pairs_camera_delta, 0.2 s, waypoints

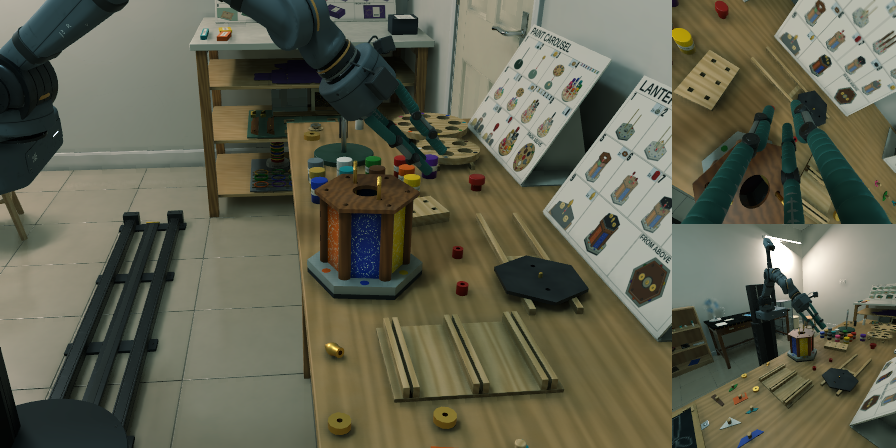R 142 -106 1050, 66 59 46, 74 -61 -27, 31. Base. Camera 1360, 0 -90 -43

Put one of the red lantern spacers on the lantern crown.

position x=+23 y=+22 z=+19 rotation rx=-2.9 ry=+10.2 rz=+9.3 | base forward=+0 left=+0 turn_left=+0.0
